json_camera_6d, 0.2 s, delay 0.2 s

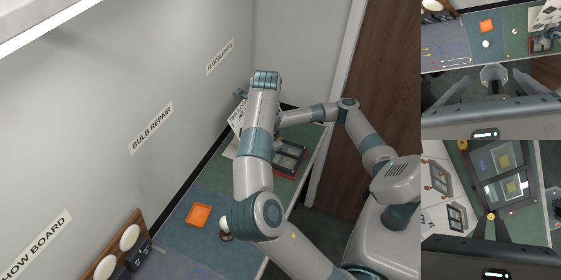R 285 104 1683, 6 71 70, 54 57 -62, 21. L 156 42 1054, 6 71 70, 49 -63 60, 128. Base. Camera 1329, -6 -71 -71
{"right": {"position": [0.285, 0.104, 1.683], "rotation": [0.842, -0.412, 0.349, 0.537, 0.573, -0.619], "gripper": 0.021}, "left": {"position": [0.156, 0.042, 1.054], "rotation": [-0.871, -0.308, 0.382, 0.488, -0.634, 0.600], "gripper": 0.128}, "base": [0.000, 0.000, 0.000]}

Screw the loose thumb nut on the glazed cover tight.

{"right": {"position": [0.285, 0.104, 1.683], "rotation": [0.872, -0.377, 0.312, 0.486, 0.595, -0.639], "gripper": 0.011}, "left": {"position": [0.156, 0.042, 1.054], "rotation": [-0.871, -0.309, 0.382, 0.488, -0.635, 0.599], "gripper": 0.128}, "base": [0.000, 0.000, 0.000]}
